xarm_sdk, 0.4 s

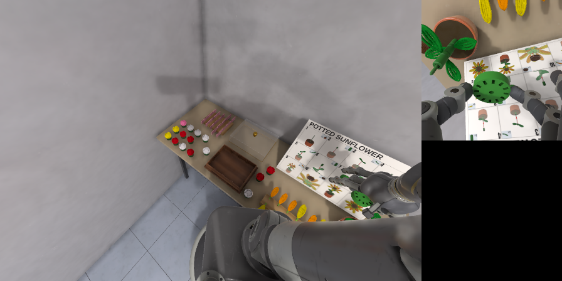R 236 -353 242, 22 -27 -94, 79 61 1, 55, tips 0 -41 176, 30 96 175, 0 38 178, -30 95 176. Base. Camera 12 164 811, 58 6 -81, 10 -99 0
arm.set_servo_cartesian([236.2, -352.9, 241.7, 179.5, 20.1, 127.2])
arm.set_gripper_position(308)
arm.move_thumb(0.0, -40.6, 175.7)
arm.move_index(30.3, 96.3, 175.2)
arm.move_middle(0.0, 37.9, 177.8)
arm.move_ring(-30.3, 95.2, 175.7)
base.move(0.0, 0.0, 0.0)

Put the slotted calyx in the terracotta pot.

arm.set_servo_cartesian([186.0, -402.3, 246.9, 180.0, 20.1, 120.2])
arm.set_gripper_position(227)
arm.move_thumb(0.0, -34.7, 174.7)
arm.move_index(30.3, 96.0, 175.3)
arm.move_middle(0.0, 29.2, 176.1)
arm.move_ring(-30.3, 95.3, 175.7)
